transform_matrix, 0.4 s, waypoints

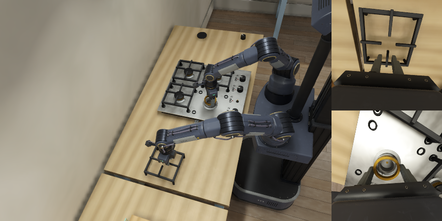R 433 -4 913, 0 0 -100, 50 -87 0, 71. L 548 441 917, 0 0 -100, -6 -100 0, 26. Base. Camera 220 990 2180, 28 -54 -80, -94 -32 -12
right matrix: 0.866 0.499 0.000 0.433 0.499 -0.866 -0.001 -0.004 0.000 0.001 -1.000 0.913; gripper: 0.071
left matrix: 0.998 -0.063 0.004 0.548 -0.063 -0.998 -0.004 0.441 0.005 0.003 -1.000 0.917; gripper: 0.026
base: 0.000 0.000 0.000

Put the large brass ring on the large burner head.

right matrix: 0.869 0.495 0.006 0.433 0.495 -0.869 -0.003 -0.006 0.004 0.006 -1.000 0.914; gripper: 0.056
left matrix: 0.998 -0.063 0.004 0.548 -0.063 -0.998 -0.004 0.439 0.004 0.004 -1.000 0.917
